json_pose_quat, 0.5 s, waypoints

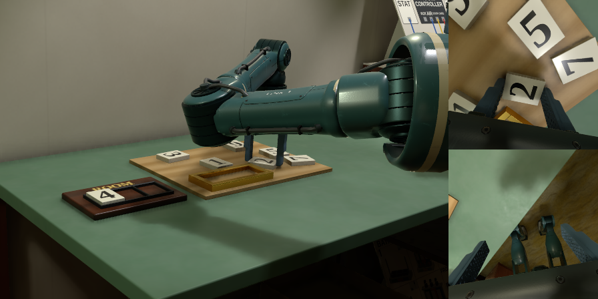R 416 4 280, 0 0 -100, 0 -100 0, 110. L 482 386 25, 0 0 -100, -35 -94 0, 56. Base. Camera -773 468 385, 96 0 -27, 1 -100 5
{"right": {"position": [0.416, 0.004, 0.280], "rotation": [0.000, -1.000, 0.000, 0.000], "gripper": 0.110}, "left": {"position": [0.482, 0.386, 0.025], "rotation": [0.002, -0.984, 0.177, 0.002], "gripper": 0.056}, "base": [0.000, 0.000, 0.000]}

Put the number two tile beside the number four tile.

{"left": {"position": [0.480, 0.388, 0.045], "rotation": [0.001, -0.984, 0.178, 0.001], "gripper": 0.044}}
